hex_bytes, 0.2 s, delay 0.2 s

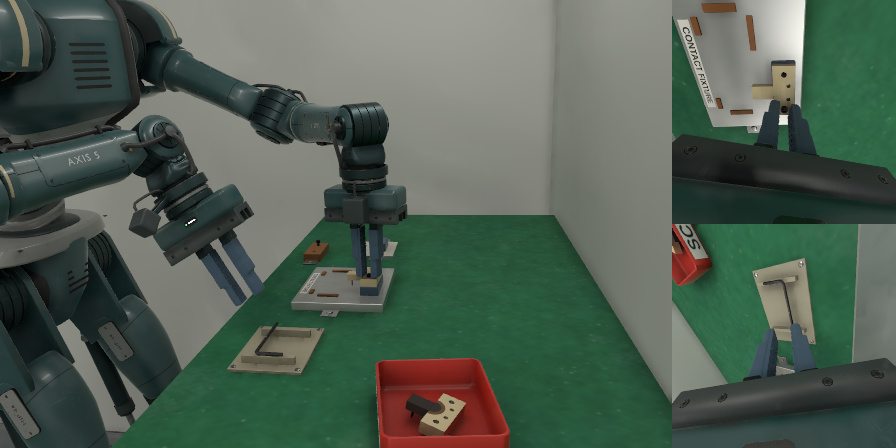R -123 259 756, 50 86 -9, -85 50 16, 18. L 37 282 902, 2 100 0, 90 -2 -43, 12. Base. Camera 336, -1 23 97, 100 4 0

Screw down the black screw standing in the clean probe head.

800800800800800800D658017FA8027FE812676E3A800800800
